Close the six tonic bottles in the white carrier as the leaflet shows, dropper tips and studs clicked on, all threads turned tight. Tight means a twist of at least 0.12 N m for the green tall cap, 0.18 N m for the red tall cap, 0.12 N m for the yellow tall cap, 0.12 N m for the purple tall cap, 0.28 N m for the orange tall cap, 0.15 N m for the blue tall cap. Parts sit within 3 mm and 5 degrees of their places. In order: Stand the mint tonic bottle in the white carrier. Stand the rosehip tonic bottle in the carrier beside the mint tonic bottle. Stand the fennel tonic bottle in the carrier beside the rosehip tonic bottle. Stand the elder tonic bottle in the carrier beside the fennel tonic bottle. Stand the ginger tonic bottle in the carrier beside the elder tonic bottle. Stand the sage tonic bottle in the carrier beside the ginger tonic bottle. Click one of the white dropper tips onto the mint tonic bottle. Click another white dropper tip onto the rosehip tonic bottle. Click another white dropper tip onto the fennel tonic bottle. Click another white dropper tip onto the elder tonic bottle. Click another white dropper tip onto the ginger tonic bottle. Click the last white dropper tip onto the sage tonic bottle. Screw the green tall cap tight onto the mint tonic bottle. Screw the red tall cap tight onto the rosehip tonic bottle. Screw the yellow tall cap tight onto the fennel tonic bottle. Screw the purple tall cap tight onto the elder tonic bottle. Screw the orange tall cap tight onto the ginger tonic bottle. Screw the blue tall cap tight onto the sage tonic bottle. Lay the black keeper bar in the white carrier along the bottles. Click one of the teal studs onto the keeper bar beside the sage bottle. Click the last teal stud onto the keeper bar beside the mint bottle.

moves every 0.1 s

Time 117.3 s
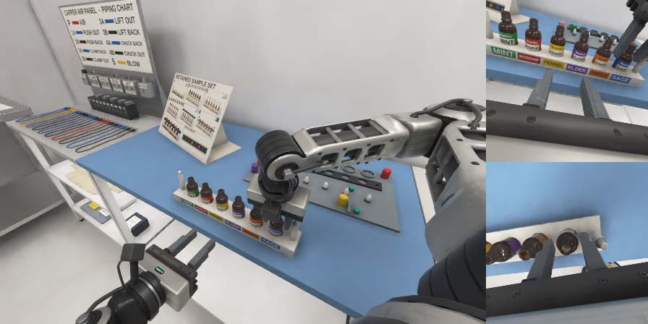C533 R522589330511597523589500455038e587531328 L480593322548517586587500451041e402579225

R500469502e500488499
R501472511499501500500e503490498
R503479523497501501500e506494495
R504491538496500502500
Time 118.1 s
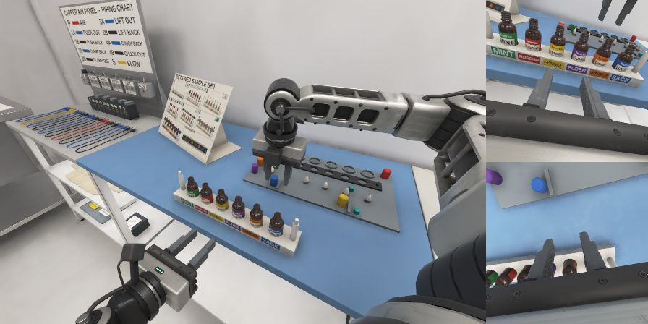C533 R524578357507599513589500454038e589529327 L480593322548517586587500451041e402579225

R504512552495500503500
R504513552496500503500
R505513552496501503500
R504513549496501502500e474500513
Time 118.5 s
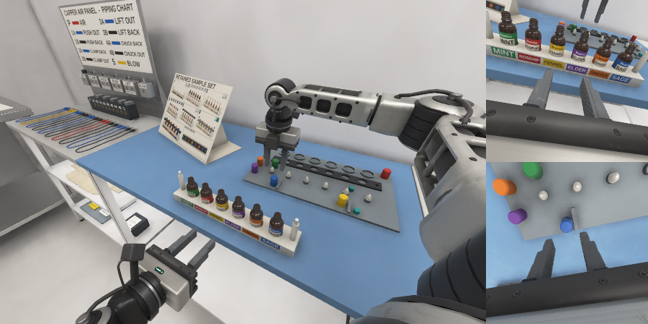C533 R526584380502600505588500453038e581530332 L480593322548517586587500451041e402579225

R503513545496500502500
R502515533497500502500
R501517520
R500512510
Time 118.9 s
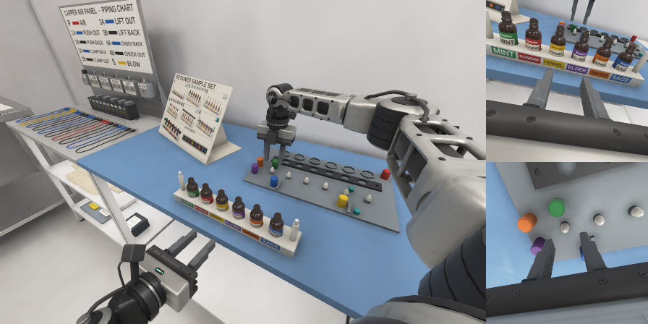C533 R527590394500600500588500453038e570532336 L480593322548517586587500451041e402580225

R500506503
hold
R500501500500500500500
hold
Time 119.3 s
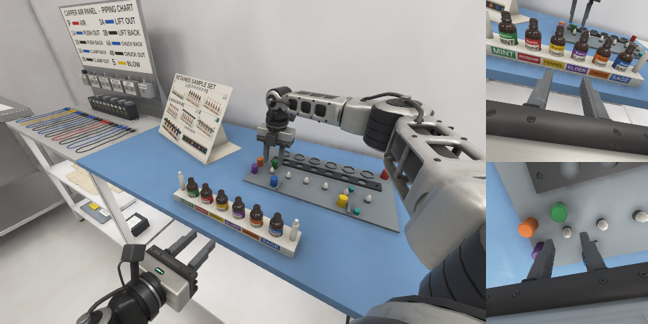C533 R527592395500600500588500453038e570532336 L480593322548517586587500451041e402580225

hold
R500507499500500500493
R500513499
R501516500500500500493
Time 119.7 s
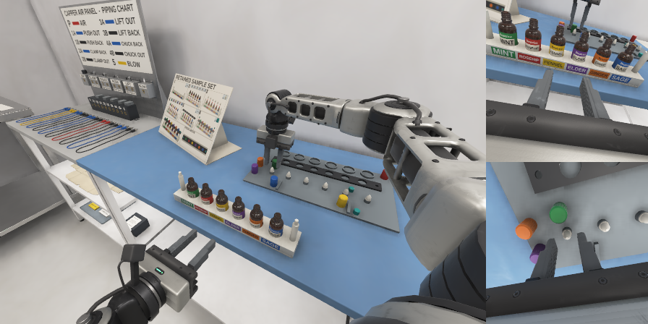C533 R527595395500600500588500453031e570534336 L480593322548517586587500451041e402580225

R500515500
R500510500
R500506500
hold
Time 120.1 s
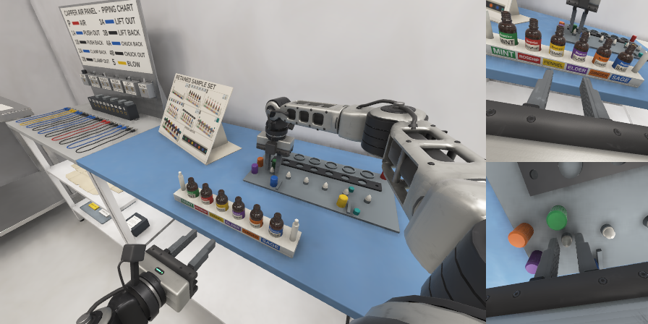C533 R527599395500600500588500453024e569535336 L480593322548517586587500451041e402580225

hold
hold
R500500500500500500476
hold
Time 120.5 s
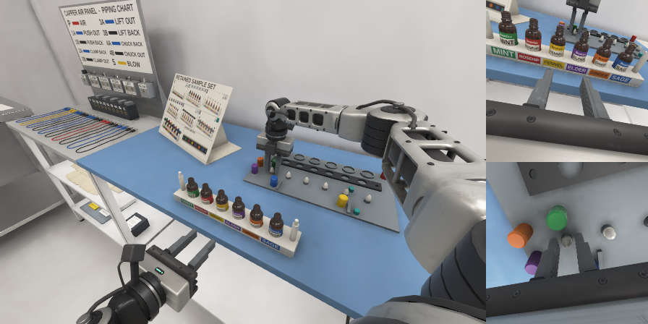C533 R527599395500600500588500453019e569535337 L480593322548517586587500451041e402580225

hold
hold
R500494500
R500485500
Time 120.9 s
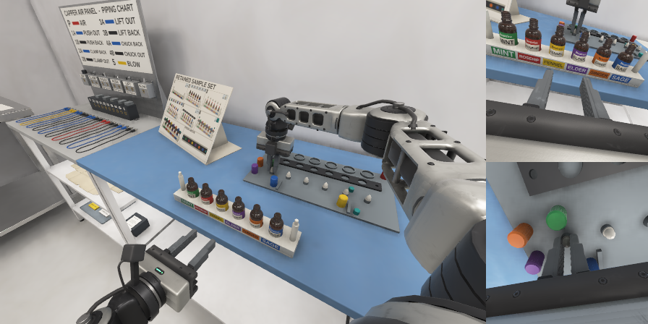C533 R527599395500600500588500453011e569535336 L480593322548517586587500451041e402580225

R496476499
R491469495
R478469489
R463476481500501500500
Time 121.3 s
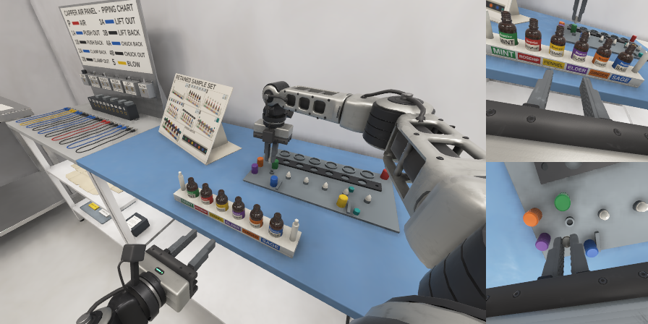C533 R523587392500600500588501453011e569531337 L480593322548517586587500451041e402580225

R452482475
R448484473e476491506
R448485473499501500500e471489506
R448485473
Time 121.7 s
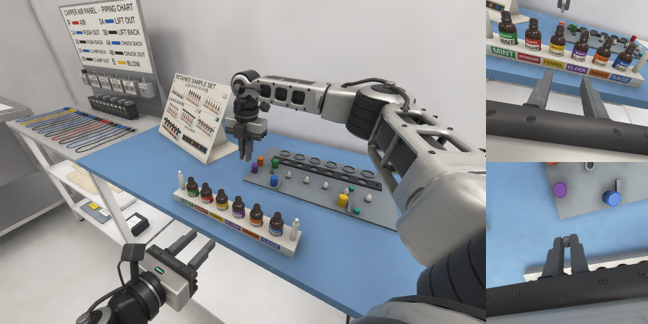C533 R501579381500600500587500452011e559527339 L480593322548517586587500451041e402579225

R448486473500501500500
R448488473
R449491474500501500500
R450495475
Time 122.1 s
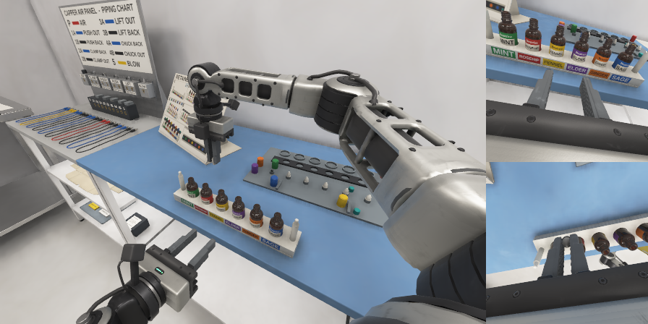C533 R478574369501600500587500450011e544524339 L480593322548517586587500451041e402580225

R459502479
R473512486
R486515493
R495511497
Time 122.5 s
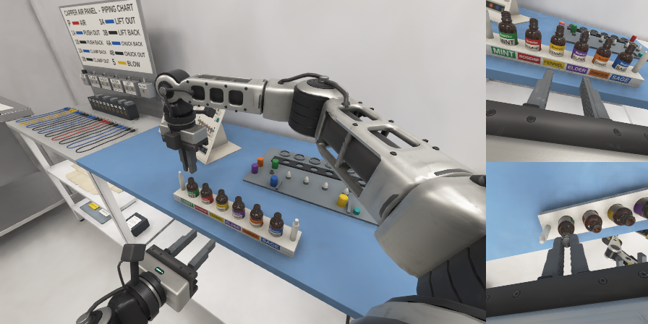C533 R465577362500600500587500450011e533525338 L480593322548517586587500451041e402580225

R499504500
hold
hold
R500500500500501500500
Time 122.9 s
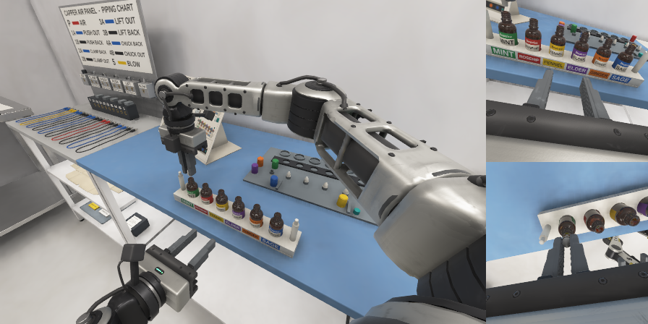C533 R465578362500600500587500450011e533526338 L480593322548517586587500451041e402580225

hold
hold
R500504500
R500507500
